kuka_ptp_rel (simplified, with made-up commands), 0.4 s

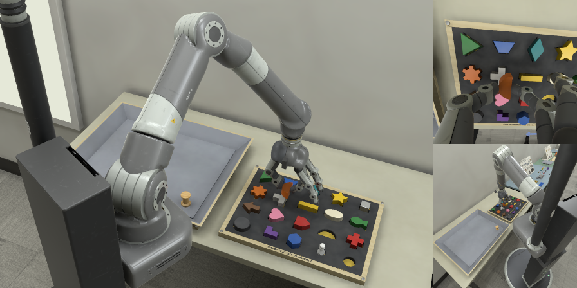R joints -27 49 -33 104 26 44 24, 605 0 897, 1 -3 -100, 45 -89 3, 22, tips 0 -24 176, 30 100 173, 0 22 178, -30 100 174. Torso joints 839. Base. Camera -369 -734 2042, 52 57 -64, 75 -66 2

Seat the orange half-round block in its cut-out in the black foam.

PTP_REL {A1 1.23, A2 4.14, A3 -7.62, A4 -1.76, A5 6.35, A6 5.70, A7 18.32}
GRIP(7.7)
